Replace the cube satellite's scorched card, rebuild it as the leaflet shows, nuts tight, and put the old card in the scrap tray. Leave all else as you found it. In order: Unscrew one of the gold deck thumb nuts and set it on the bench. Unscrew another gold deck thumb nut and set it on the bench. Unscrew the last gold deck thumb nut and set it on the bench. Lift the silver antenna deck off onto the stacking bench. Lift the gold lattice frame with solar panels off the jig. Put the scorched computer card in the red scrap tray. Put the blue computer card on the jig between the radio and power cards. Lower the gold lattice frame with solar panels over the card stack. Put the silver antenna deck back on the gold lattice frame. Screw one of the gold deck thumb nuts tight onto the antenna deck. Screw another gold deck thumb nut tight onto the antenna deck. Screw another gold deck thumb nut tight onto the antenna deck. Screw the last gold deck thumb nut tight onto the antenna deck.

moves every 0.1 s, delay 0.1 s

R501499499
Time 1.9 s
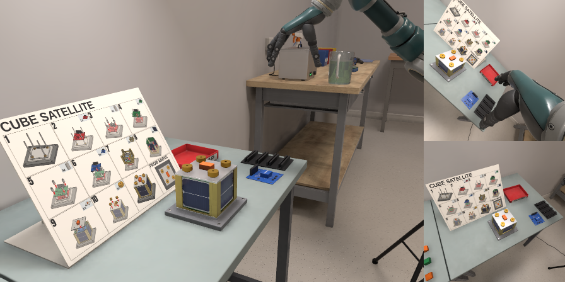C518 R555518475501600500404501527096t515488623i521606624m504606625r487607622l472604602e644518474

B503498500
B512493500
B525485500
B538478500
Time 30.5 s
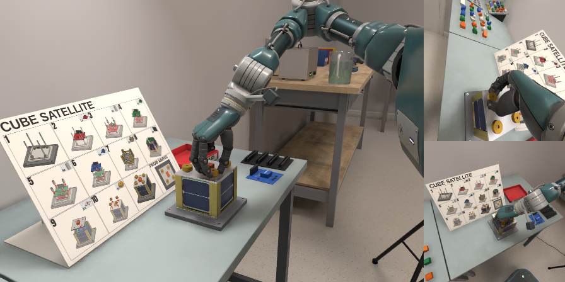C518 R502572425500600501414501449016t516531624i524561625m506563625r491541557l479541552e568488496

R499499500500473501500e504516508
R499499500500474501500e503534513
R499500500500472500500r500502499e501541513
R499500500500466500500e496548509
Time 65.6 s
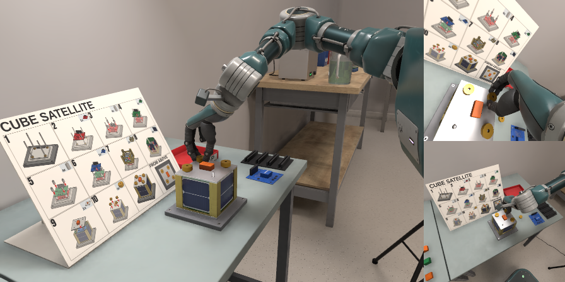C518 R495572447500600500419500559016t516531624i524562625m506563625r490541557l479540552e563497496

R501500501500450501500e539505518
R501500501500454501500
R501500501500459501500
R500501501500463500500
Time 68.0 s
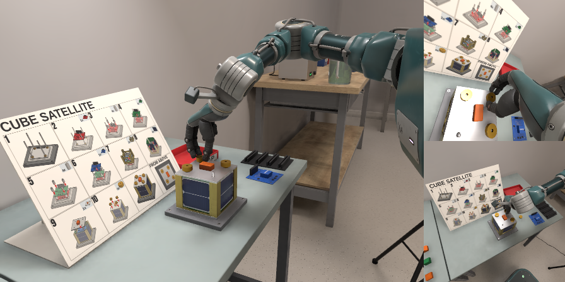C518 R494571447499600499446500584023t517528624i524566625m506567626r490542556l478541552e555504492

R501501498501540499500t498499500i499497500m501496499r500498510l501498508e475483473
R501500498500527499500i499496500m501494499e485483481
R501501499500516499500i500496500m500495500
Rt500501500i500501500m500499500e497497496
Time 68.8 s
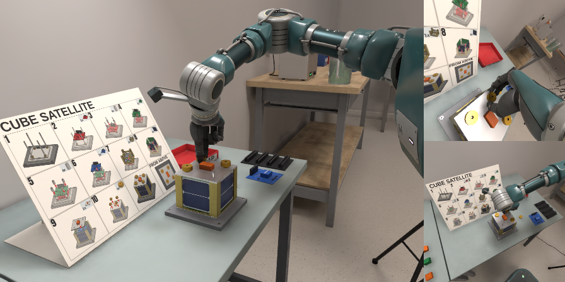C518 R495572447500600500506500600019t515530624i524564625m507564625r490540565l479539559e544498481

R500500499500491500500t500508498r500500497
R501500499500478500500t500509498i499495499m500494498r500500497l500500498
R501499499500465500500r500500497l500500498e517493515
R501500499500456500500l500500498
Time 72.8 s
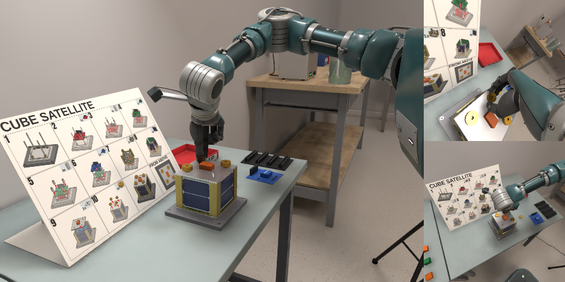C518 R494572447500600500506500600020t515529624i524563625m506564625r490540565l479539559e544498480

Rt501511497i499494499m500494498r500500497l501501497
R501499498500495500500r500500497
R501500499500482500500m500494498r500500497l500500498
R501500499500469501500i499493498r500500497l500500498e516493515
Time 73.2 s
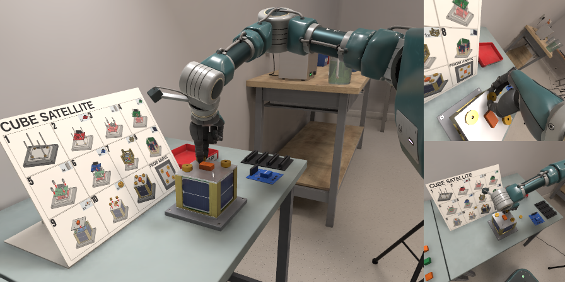C518 R495572447500600500504500600017t516531623i524563625m506563625r490540561l479540555e544498481

R501500499500458501500t500510498l500500498
R501500499500452500500t499510497r500501498l500501498
R501500500500450500500e535498527
R501500500500450500500
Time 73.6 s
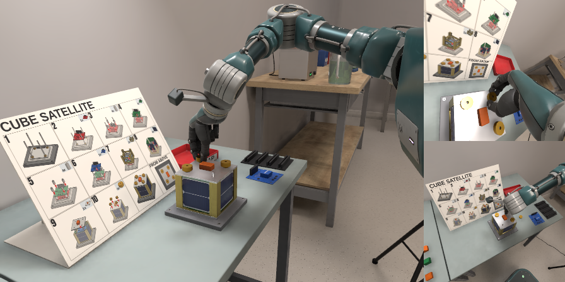C518 R495572447500600500453500588017t516531624i524562625m506563625r491540558l479540553e552495488

R501500500500450501500i499494498r499501499l500501499e543503528
R501500500500450501500
R502500500500450501500
R501500501500452500500t499511497r500501499e536504517
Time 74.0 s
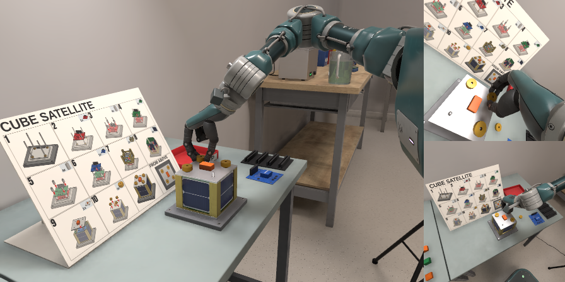C518 R495572447500600500407500537017t516531623i524562625m506562625r490541557l478541552e568496499

R501500501500457500500
R501500501500462500500
R501500501499465500500
R500500501499467501500
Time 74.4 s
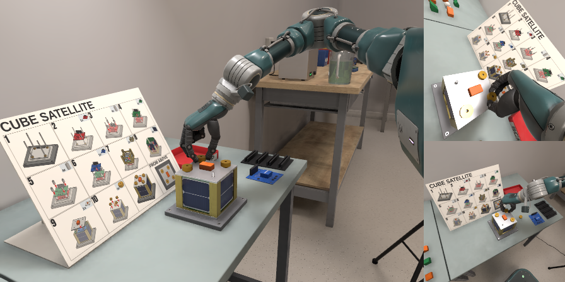C518 R495572447501600501403501476016t516531623i524563625m506563625r490542556l478541551e579497503

R499500501499468501500e503519505
R499500501500468500500e500526505
R500500501500466500500
R500499501500476500500t499505499i499496499m500497499
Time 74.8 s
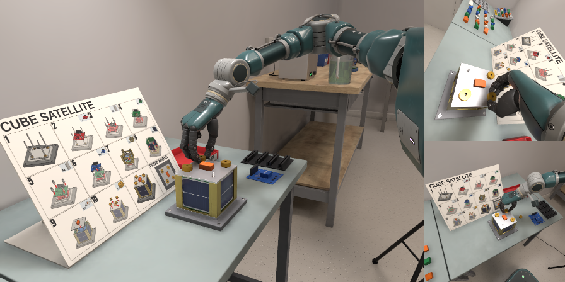C518 R495572447500600500424500435016t516531623i524563625m506563625r490542556l478541551e580502505

R500499501499503499500t499500500i500499500m500499500
R501499500500526499500t499499500i500501500m500501500
R501499500500535499500t499498500m500502500
R501499499499536499500t500498500i499500500e504493500
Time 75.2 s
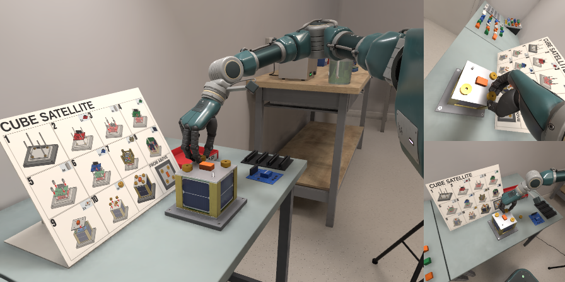C518 R495572447500600501427500432019t516531624i525565626m506564625r490542556l478541551e580503505

R501499498499536499500t500499500e501505501
R501499498500538500500i499498499
R501498498501540500500
R500498497501544500500
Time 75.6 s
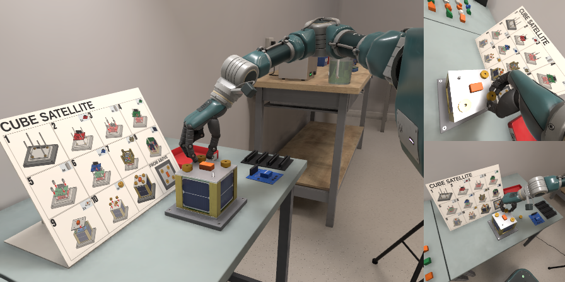C518 R495572448501600500403501476021t515529624i524566626m506565625r490542556l478541551e581503505

R500499497500550500500
R500499498500555500500i500498499e457494479
R500499498500558500500
R500499498501559500500
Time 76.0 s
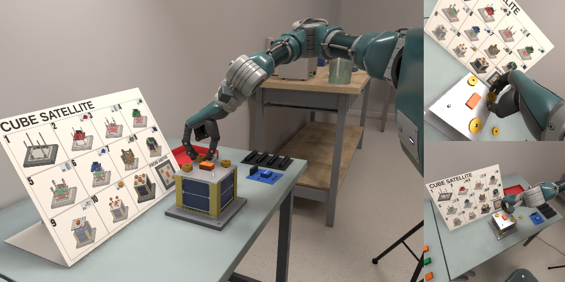C518 R495571447500600499409501542021t515529624i524565625m506565625r490542556l478541551e569503500

R500500497501559499500e452502467
R500500497500555499500i500501501
R501500497500548499500e470495473
R502502498500537499500t500498501i500499501m501496500r500498510l501498508e478487476
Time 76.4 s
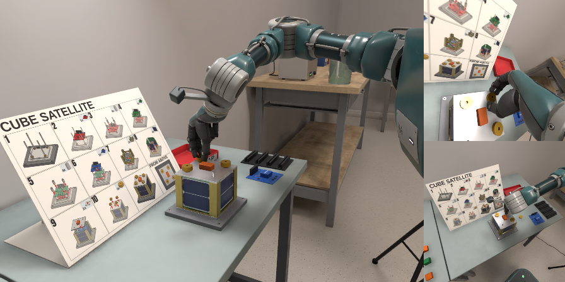C518 R494571447499600500466500594022t515528624i524565625m506565625r490542556l478541551e550503488

R500501499501524499500i500496500m501495500e485485481
R500501499500514499500t500499501i500497500m500499500
Rt500505499i499499499m499498499r500500501
R501500498t501511497i499497499m499496498r500500497l500500498
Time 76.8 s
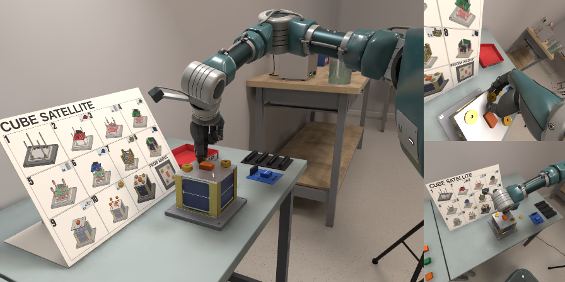C518 R494572447500600500505500600021t515527625i524563625m507564626r490540566l479539559e544499481

Rt501514496i499495498m500494497
Rm500494497r500500497l500500497
R501500499500499500500i499493498m500493497r500500497
R501499499500489500500r500500497l501501498e505495504
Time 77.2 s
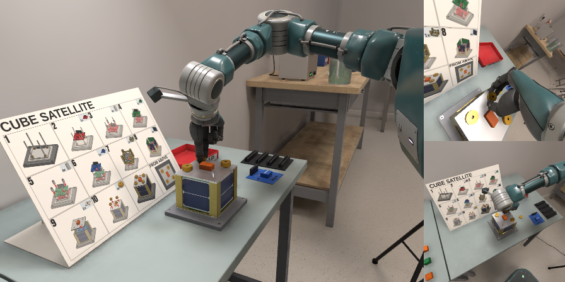C518 R494572447500600500506500600017t515531624i524563625m506564625r490540563l479539557e544499481

R501499499500476501500r500500497l501501498
R501499499500463501500r500500497l500501498
R501500499500455500500e526494523
R501500500501450500500r500501498l500500498
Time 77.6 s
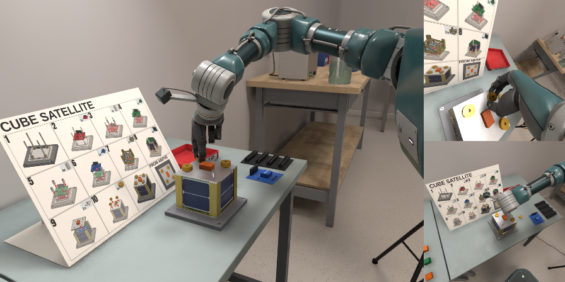C518 R494572447500600500477500597017t516531624i524562625m506563625r490540559l479540554e548497485

R501500500500449501500e539499529
R501500500500450501500
R501500500500450500500r499501499l500501499e544503527
R501500500500450500500
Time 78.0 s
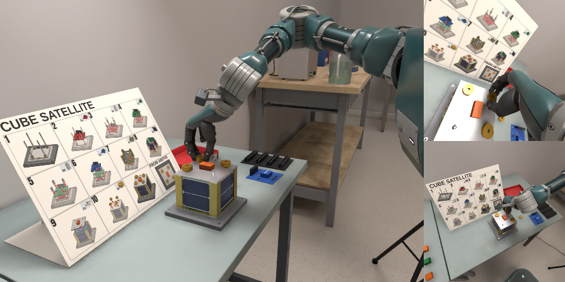C518 R495572447500600500420500560016t516531624i524562625m506563625r490541557l479540552e562496495

R501500500500450501500
R501500501500454501500t499512497m500494498r500502499e532503514
R501500501500459501500
R500500501500462500500
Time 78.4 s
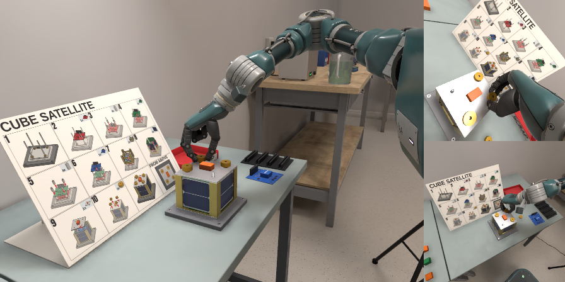C518 R495572447500600501400500496016t516531624i524563625m506563625r490542556l478541551e577498503

R500500501499465500500
R499499501499467501500e505516505
R499500501500467501500e502528506
R500500502500465500500
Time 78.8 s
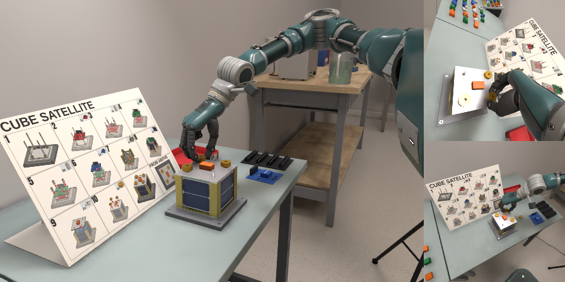C518 R495572447500600501415500448017t516531624i524563625m506563625r490543556l478541551e580499504

R500500501500470500500t499508498i499495499m500495499
R500499500499494500500t499502499i500498499m500498499
R500499500499520499500t499499500i500500499m500500499
R501499500500534499500t499498500i500501500m500501500
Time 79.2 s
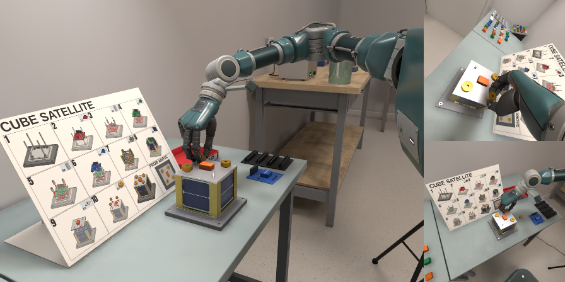C518 R495572447499600500437500422017t517531624i524564625m506564625r490543556l478541551e579506505

R501498499500536499500t500497500i499501500m500502500
R501498498500536500500e503501501
R501499498500537500500
R501499498500540500500
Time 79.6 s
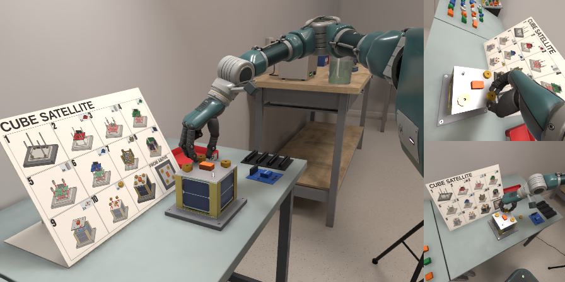C518 R495571447501600500409501460022t516529624i524566625m506566625r490543556l478541551e581503505

R500498498500542500500
R500499497500548500500
R500499498500554500500e460496482
R500499497500558500500
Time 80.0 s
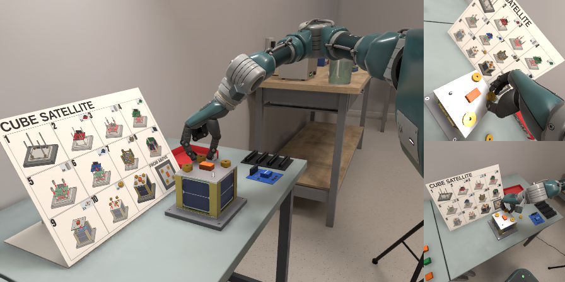C518 R495571447500600500402500518023t516528624i524566625m506566625r490543556l478541551e575504503

R499499497501558500500
R500500497500558499500r500499502l500499502e451500467
R501500498500557499500
R501500498500551499500t500499500r500500503l500499504e466493470
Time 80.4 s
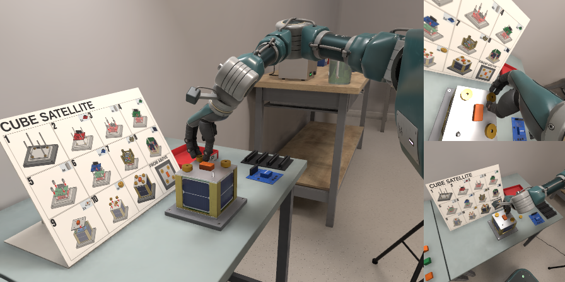C518 R494571447499600499444500583023t516528624i524566625m506566625r490543557l478541552e556503492

R501502498500542498500t499502500i500498500m500497500r500498508l501498507e473484471
R501501498500528499500t499503500i500496500m500495500r500498508e483481478
R501501498501516499500m500495500
R501500499500507500500t500503500i500501500m500500499
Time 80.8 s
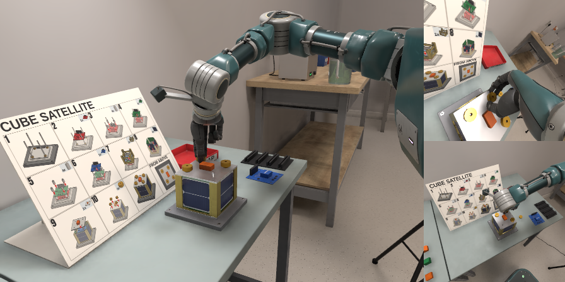C518 R494571446500600500499500600020t515529624i524564625m506565626r490540565l479539559e545499482

Ri499499500m500498499
R501500498t501508498i499496499m500495498r500500498l500501498
Rt501512496i499493498m500492497r500500497l501500497
Rt501512496i499493498r500500497l501500497
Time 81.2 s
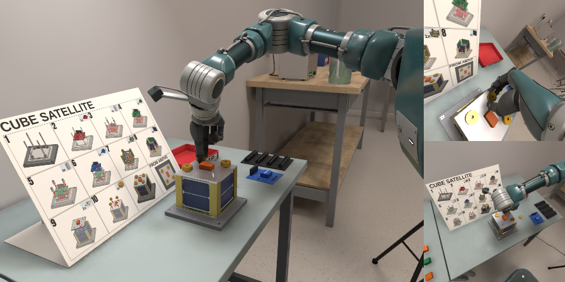C518 R494572447500600500506500600018t515531624i524564625m506564625r490540566l479539559e544498481

R501500499500493500500t501512497i499492498m499491497r500500497l501501497e502496501
R501500499500480500500r500500497l501500497
R501500499500466500500i499493498r500500497l500500498
R501500500500457500500r500500497l500500498e524494521
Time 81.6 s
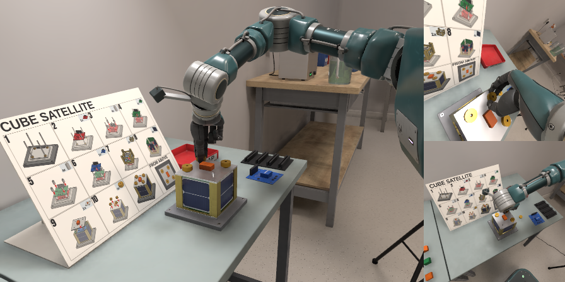C518 R494572447500600500494500600016t516531624i524562625m506563625r490540561l479540555e545497482

R501500500500452500500
R501500500501450500500t500513496m500493498r500501497l500501498
R501500500500449501500e541502529
R501500500500450501500
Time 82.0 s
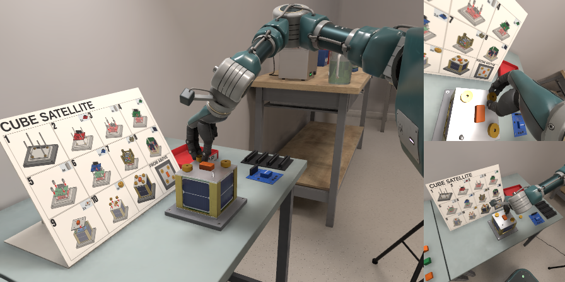C518 R494572447501600500436500576016t516531624i524562625m506563625r490540558l479540553e557495491

R501500500500450501500r499501499l500501499
R501500500500450501500e541507521
R501500501500453501500
R501500501500458500500t499513496r500502499l500501499
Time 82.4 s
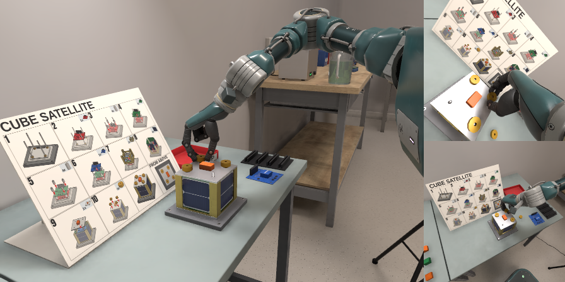C518 R495572447500600500401500517016t516531624i524562625m506563626r490542557l478541551e573497501

R501500501500462500500
R500500501499465500500
R499500501499468501500
R499500501500469501500e503521505
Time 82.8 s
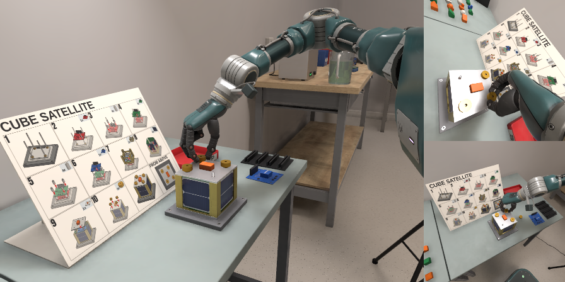C518 R495572447500600501408501462016t516532624i524563625m506563626r490543556l478542550e580497504

R499500501500467500500
R500500502500465499500t498512496
R500500500499481500500t499505499i499496499m500497499
R500499500499509500500t500499500i500499500m500499500
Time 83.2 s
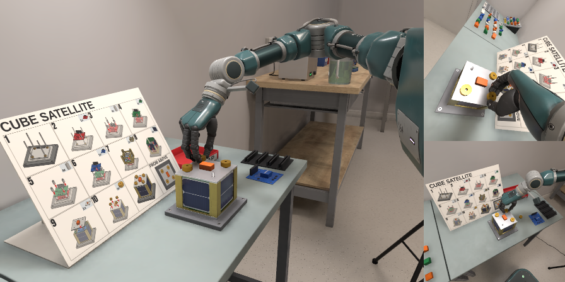C518 R495572447500600501435500424016t516532624i525563625m506563626r490543556l478542550e579504504

R501499500500529499500t500499500i500501500m500501500
R501499499500536499500t500498500i500501500m500502500
R501499498500536499500t500497500i499501499m500502499e504498501
R501498498500536500500m500502500
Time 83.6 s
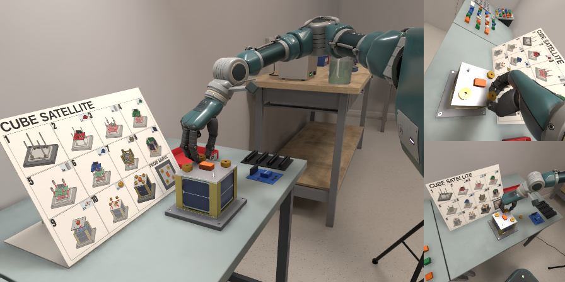C518 R495572447500600501417501444020t516530624i525566626m506564626r490543556l478542550e581502505

R501499499500538500500t500499500e496507500
R500498498500541500500
R500499497500545500500
R500499497500551500500
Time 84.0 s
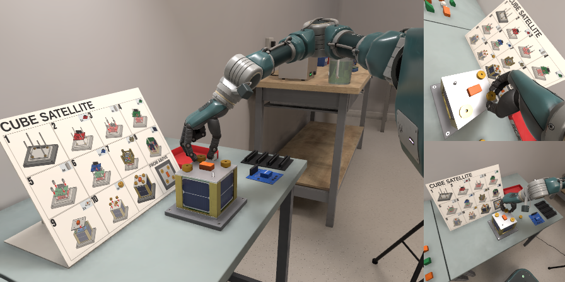C518 R495571448501600500400501493023t516528624i524567625m506566626r490543556l478542550e579503504

R500499497500556500500e456494479
R500499498500558500500m500501500r500499501l500500501
R500499498501559500500t499499500r500498504l500498504
R501500498501559499500e453503467
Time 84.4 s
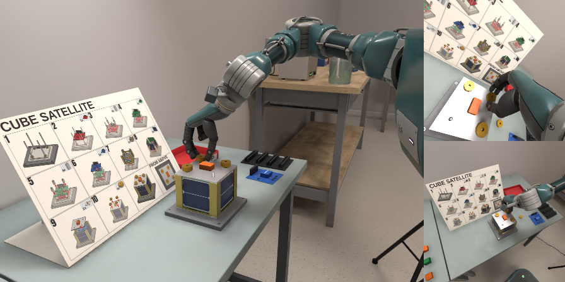C518 R495571447499600499422500562023t516528624i524566625m506567626r490543556l478542551e563502497

R501501497500554498500r500499503l501498502e460497467
R501501497500546498500i500501500m500500499r500500503l501499502e470485470
R501501498500535499500t500504500i499497500m501494499r500499506l501499505e480484477
R500500498501522499500
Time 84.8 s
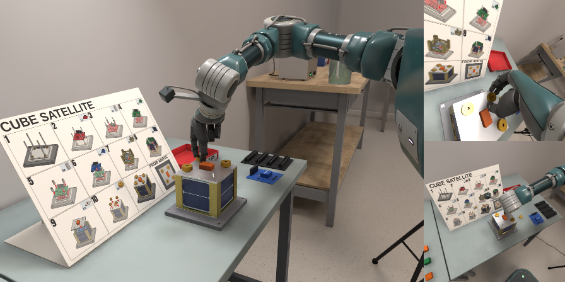C518 R495571447500600499484500599023t515528624i524566625m506567626r490541561l478539555e547501485

R501501499500512499500m500495500
Rt501500500i500501500m500498499
Rt501506499i500499500m499496498r500500499l500500499
Rt501512497i499496499m500494497r500500497l501500497
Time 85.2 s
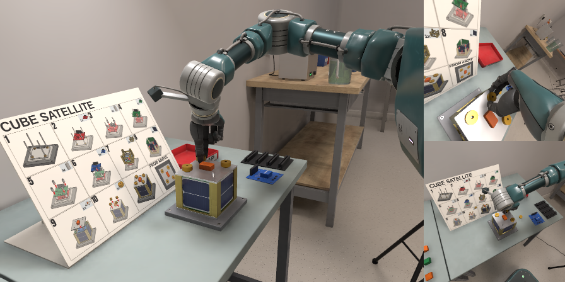C518 R495571447500600500506500600019t515530624i524564625m506564626r490540566l479539559e544499481

Rt501513496i499494498m500494497
R500500499500498500500t501513496i499493498m500493498r500500497l501501497
R500500499500487500500t501510497i499494499r500500497
R501500500500473500500t500508498i499495499m500495499l500501498e513493511
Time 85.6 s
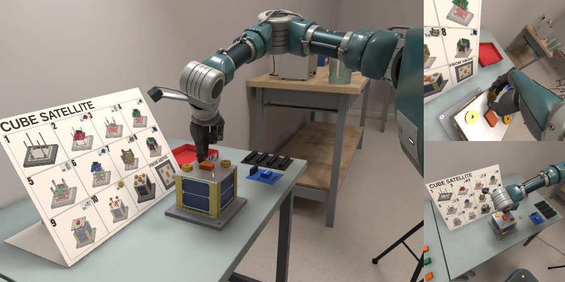C518 R495572446500600500505500600017t515532624i524564625m506563625r490540562l479539556e544499481

R501500500500460501500t500509498m500494498r500500497l500500498
R501500500500453501500t500511497i499494499l500500498
R501500500500450500500t500511497i500496499m500495498r500501497l500501498e534497527
R501500500501450500500t501512496i500495498
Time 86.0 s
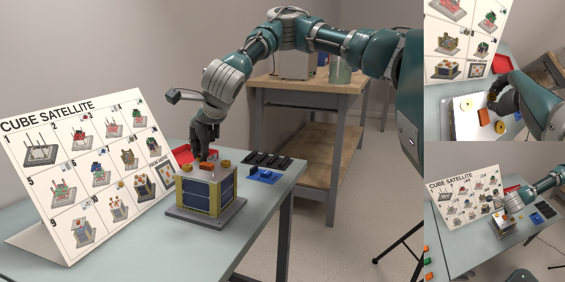C518 R495572447500600500457500590017t515531624i523563625m506563625r490540559l479540553e552497488

R501500500500450501500t501514496i499494498m500494498l500501499e542503528
R501501500500450501500r500501499l500501499
R501500500500450501500t500513496e543505523
R501500500500451501500r500501499
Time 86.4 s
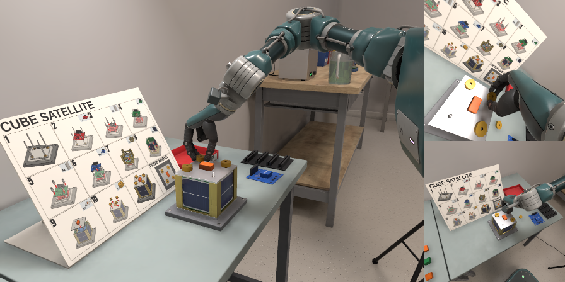C518 R495572447500600500409500542016t516531624i524563625m506562625r490541557l478541551e567497499

R500500500499455500500
R500500500499460500500
R500500500500463500500e510499503
R500500500500465501500
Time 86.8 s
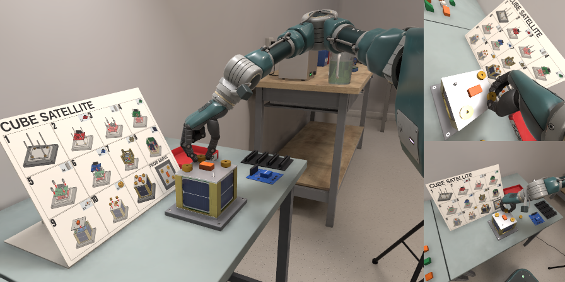C518 R495572447501600500402501479016t516532624i524564625m506563625r490542556l478542551e579498504

R500500500500466501500e503517504
R500500501500467500500e501527505
R500500501500465500500
R500500500499474500500t499507498i499495499m500496499
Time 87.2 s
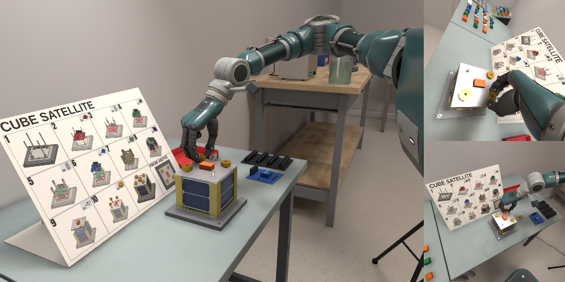C518 R495572447500600501423500436016t516532624i524564625m506563625r490542556l478542551e580503505

R500499500499500499500t499501500i500499500m500499500
R501499500500524499500t499499500i500500499m500501500
R501499499500535499500t499498500i500501500m500501500
R502499498499536499500t500497500i499501500m500502500
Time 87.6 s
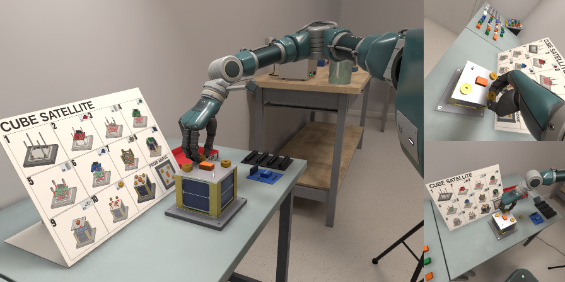C518 R495572448500600501428500431019t516531624i524566626m506564626r490542556l478542551e580505505

R502499498499535500500e501503500
R501499498500537500500t500499500
R500499498500540500500
R500498497500544500500m500500499
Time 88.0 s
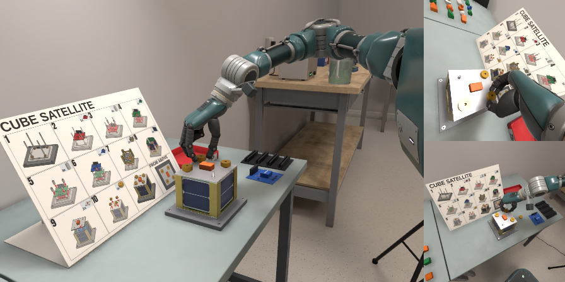C518 R495571448500600500403500474023t516529624i524568626m507566626r490542556l478542551e581504505

R500498497500550500500i500499499
R500499497500555500500t500499500m500501500r500499502l500499501
R500500497501558499500i500499500r500497503l501497503e450497475
R500500497501558499500m500501500r500499506l501498505e449497470
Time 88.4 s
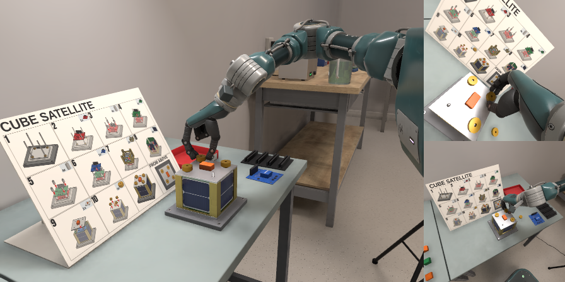C518 R495571447500600499408500540023t515528624i524567625m506566625r490542557l478541551e570504501

R500499498501558499500e453498468
R501500498500556499500t500499500r500500503l500499503e460500469
R501501498500549499500r500500502l500500502e466491468
R501501498501539499500t500503500i500496500m500496500r500500504l500500503e475482472
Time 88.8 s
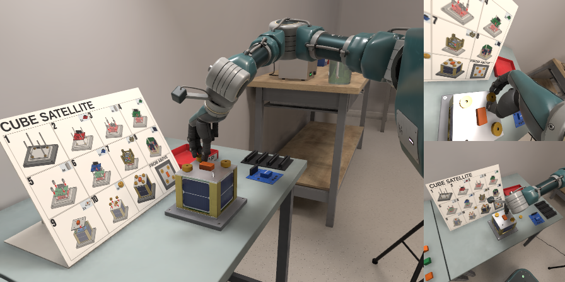C518 R494571447499600499465500594024t515527624i523566625m507567625r490540563l479539556e551504489

R501500498501526499500i500495500m500495500e484484480
R501500498500515499500t500503500i500495500m500495500
Rt500503501i500500499m500500499
Rt500503500i499497499m500498499r500500499
